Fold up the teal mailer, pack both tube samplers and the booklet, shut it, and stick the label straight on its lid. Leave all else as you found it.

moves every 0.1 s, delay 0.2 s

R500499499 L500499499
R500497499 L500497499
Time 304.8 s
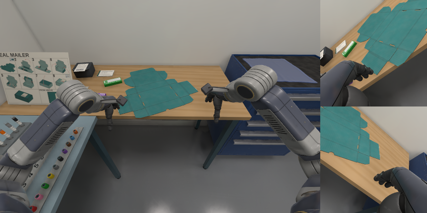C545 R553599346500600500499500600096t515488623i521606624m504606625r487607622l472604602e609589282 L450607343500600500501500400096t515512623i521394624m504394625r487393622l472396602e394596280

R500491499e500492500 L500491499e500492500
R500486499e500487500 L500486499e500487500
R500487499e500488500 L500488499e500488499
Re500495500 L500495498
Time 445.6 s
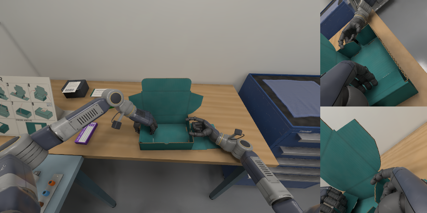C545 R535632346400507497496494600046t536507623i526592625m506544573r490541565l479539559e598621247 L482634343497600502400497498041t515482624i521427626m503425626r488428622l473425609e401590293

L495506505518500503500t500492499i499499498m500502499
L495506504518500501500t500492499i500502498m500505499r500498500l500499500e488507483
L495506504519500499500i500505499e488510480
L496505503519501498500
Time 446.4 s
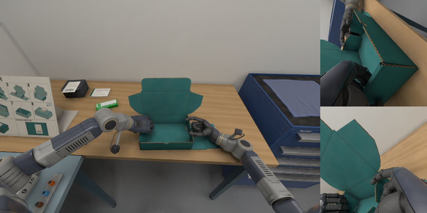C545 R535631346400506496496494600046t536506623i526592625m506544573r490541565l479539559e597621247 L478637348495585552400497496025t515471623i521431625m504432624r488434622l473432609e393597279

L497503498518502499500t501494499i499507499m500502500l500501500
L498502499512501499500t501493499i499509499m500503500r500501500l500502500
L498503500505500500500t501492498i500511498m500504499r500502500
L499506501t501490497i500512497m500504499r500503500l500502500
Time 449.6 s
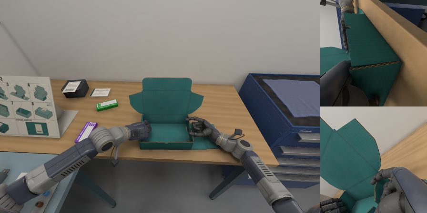C544 R535631346400507497496494600047t536506623i526592625m506544573r490541565l479539559e598621247 L477638348498567574400499498004t513462622i521443624m504442624r488442621l472442609e392607263

L502514500t501484494i500505498m500502499r500503499
L502517500t505485495i500506498r500501500
L502520500t506486495
L501520501t507485495
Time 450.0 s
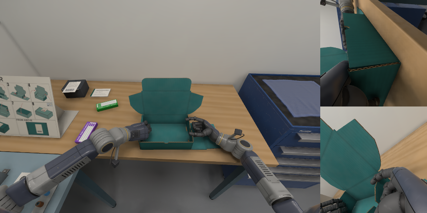C544 R535632347400507497496494600047t536506623i526592625m506544573r490541565l479539559e598621247 L477639348498567575400500497005t511463622i521443624m504442624r488443621l472442609e393608263

hold
L501518501t507483494i499506498
hold
Lm500502500
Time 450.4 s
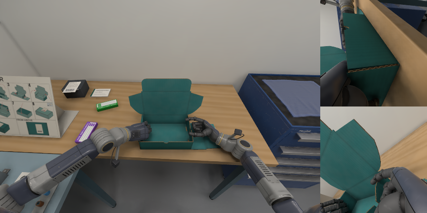C544 R535632347400507497496494600047t536506623i526592625m506544573r490541565l479539559e597621248 L477640349498568573400501497005t509464622i521444624m504443623r488443621l472442609e393607265

hold
R500508501t494496500i497500500 L501516501t506487496i500504498m500501500
R500505501t498499500i499500500 L501510501t502495499i500501500
R500500501t500499500i500501500 L500502501t500501500i500499500m500499500r500499500l500499500
R500488501t500497500i500502500 L500497502502501501500t500502500i500498500m500497500r500497500l500497500
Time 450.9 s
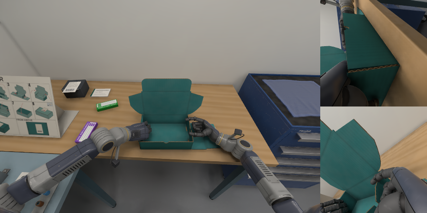C544 R535632347400507497496494600047t536506623i526592625m506544573r490541565l479539559e598621248 L477640348498569573400501497005t509464622i520445624m504443624r488443621l472442609e393607265

R502476499499499499500t500496500i500504500e515486501 L500492502499500500500t500503500i500497500m500496500r500496500l500496500
R509467492500495493500t494495501i497502500 L500485498492500499500t500503500i500496500m500496500r500496500l500496500
R515466486501492487500t487496501i493501500m500500501r500500501 L500480494486500499500r500497500l500497500
R516477489503490486500t485497501i493499500l500500501 L501479493483500500500t503503501i500496501m500497501r500496500l500493500
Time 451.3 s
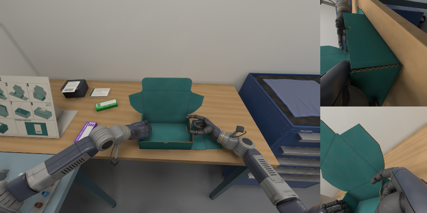C545 R536625345401509495494496600051t535504623i526595625m506544573r490541565l479539559e605614246 L477638347498572570400500498012t509467623i520441624m504440624r488440621l472439609e391603267

R514490498505488488500t488499500i494499500 L501480495482500500500t504503501i500496501m500497501r500496501
R511498504507487488500t492499500i496499500 L500481496481500499500t504503501i501497501m500497501
R510501506507486488500i497499500e508480528 L500482496481500498500t503502501i501498501
R510501505507487489500t497500500e506480528 L500481495482501498500
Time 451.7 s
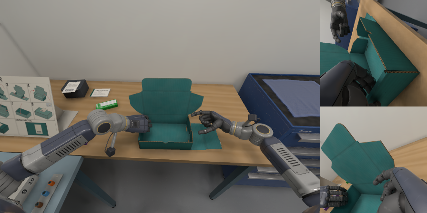C545 R542617342405527483480493598054t520500624i518595625m506544574r490541565l478539559e612605250 L477631345498585552400499498018t511470623i520437625m504437624r488436621l472433609e390595276

R510501505507487489500 L500481494482501498500t502501500i500499500
R510501505508487489500t499500500 L504483494482500499500t501500500m500499500
R510501505508487489500 L510487495483499500500
R510502505507487488500 L524495494485498501500
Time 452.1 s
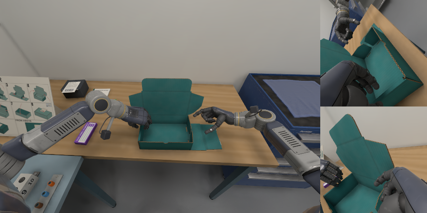C545 R548619344419548467457488589054t515500624i515594625m506544574r490541565l478539560e615595264 L478622342501597523400502498022t514472624i521435626m504435625r488434622l472431609e393586286

R509502505507487488500 L536505492488497503500e525491528
R509501504507487489500 L534520492493498503500e523499521
R510502504507487489500 L526534493497499502500e518512510
R509502504507487488500 L518545492e514521502
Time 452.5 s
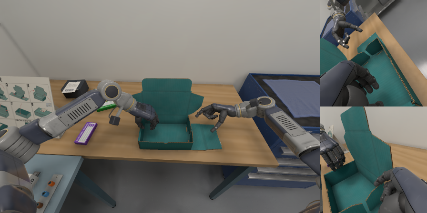C545 R552620346436565459438488577054t515500624i515594625m506544574r490541565l478539560e614588274 L489622338498600502400498495023t515472624i521435625m504434625r488434622l472431609e402582296

R507501504507487489500 L512547493500499500500e511523497
R504500502504492493500 L506534496e507518496
L501519498e503510497
L499512498
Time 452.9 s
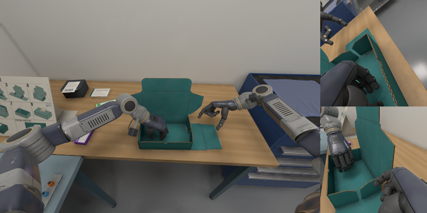C545 R557621349456578455423492563054t515500624i515594625m506544574r490541565l478539560e612582281 L497641336497600500400497494023t515472624i521435625m504434625r488434622l472431609e407591296

L498513498i500498501
L497514499i500497501m500500501
L497514499
Lt501499500i501496501
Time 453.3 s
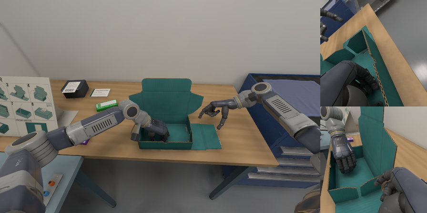C544 R558621349457578455422493563054t515500624i515594625m506544574r490541565l478539560e612582282 L497642337498600501400498493022t514473624i521437624m504435625r488434622l472431609e407592297

Li501495502m500499501
Li501494502
Lt501498500
R499499500 Li500493502
R498499500 Li500492502
R499499500 Lm500498501
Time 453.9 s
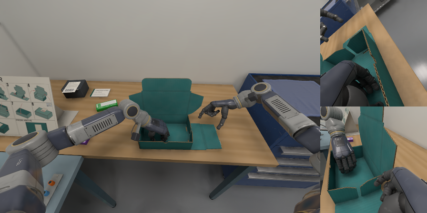C544 R558621349457578455422493563054t515500624i515594625m506544574r490541565l478539560e612582282 L498642337498600501400498494022t515473624i521437625m504435625r488434622l472431609e407592297

Li500491502
hold
Lt502498501i500490503
Ri500501500 Lm500498502
Rt500497500i500504500 Lt502498501i500490503
Rt500493500i500508500 Li500489502
Rt500490499i500509499
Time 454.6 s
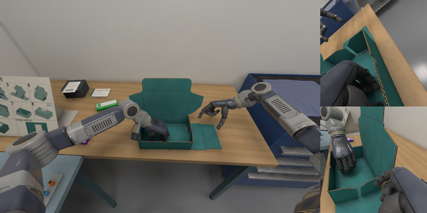C544 R557621349457578455422493563056t515499624i515595625m506544574r490541565l478539560e612582282 L498642337499600501400499494021t515472625i521437625m504434626r488434622l472431609e407592297

Rt500491498i500507498 Li500488502
Rt500495499 Lt502499500
Li500488502
Ri500503499 Li500487502m499499501
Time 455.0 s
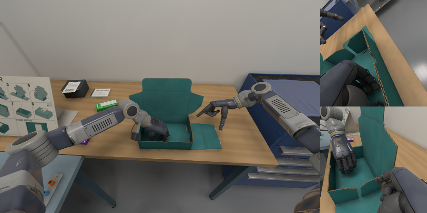C544 R557621349457578455422493563070t515489623i515603624m506544574r490541565l478539560e612582282 L497642337498600501400499494021t515471625i521436625m504434626r488434622l472431609e407592297

Lt502499499
Lt502500499
R502502500502498499500t500508502i500491501 Li501486501
R506504498506494497500t500512501i500488501 Li501485502
R508506497508492496500t500513501i500489500 Lm500498501
